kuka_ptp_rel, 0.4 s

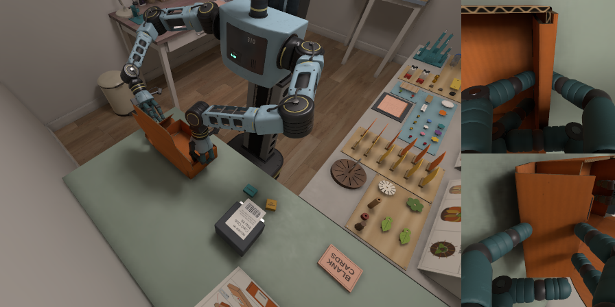R joints 68 69 -88 100 -51 47 99, 478 -183 65, 13 75 -64, 0 65 76, 41, tips 19 -13 131, 19 44 131, -19 45 131, -19 20 94. L joints 90 32 -105 102 -104 78 162, 479 111 42, 15 10 -98, 0 100 10, 4, tips 17 11 131, 19 -9 128, -19 -11 134, -19 -19 89. Torso joints 656. Base. Camera 752 515 752, -43 -40 -81, -68 73 0

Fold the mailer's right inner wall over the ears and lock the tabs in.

R: PTP_REL {A1 11.28, A2 -8.16, A3 -7.04, A4 5.59, A5 -23.35, A6 2.75, A7 27.59}
R: GRIP(37.8)
R: SET_thumb({thumb_x -1.2, thumb_y -6.6, thumb_z 2.6})
R: SET_index({index_x 0.0, index_y -4.8, index_z 0.8})
L: PTP_REL {A1 -0.15, A2 -0.18, A3 0.20, A4 -0.76, A5 0.55, A6 -0.11, A7 -0.78}
L: GRIP(0.3)
L: SET_index({index_x 0.0, index_y 5.0, index_z -2.9})
L: SET_ring({ring_x 0.0, ring_y -1.4, ring_z -2.7})
SET_base({forward 0.0, left -0.2, turn_left 0.01})
